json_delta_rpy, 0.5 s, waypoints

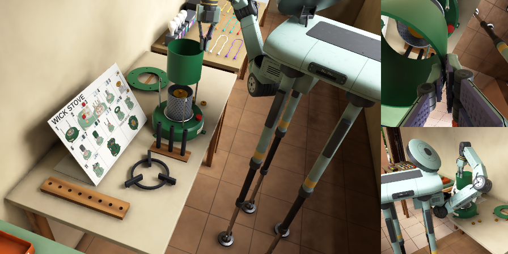R 442 186 399, -14 20 -97, -74 -67 -2, 3. Base. Camera -123 1125 959, 39 -63 -67, -80 -60 10

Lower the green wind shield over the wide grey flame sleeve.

{"arm": {"position": {"x": -7.8, "y": 16.9, "z": -132.7}, "rotation": {"roll": 0.7, "pitch": -0.7, "yaw": 0.0}, "grip": 0.00}, "base": {"forward": 0.0, "left": 0.1, "turn_left": 0.0}}
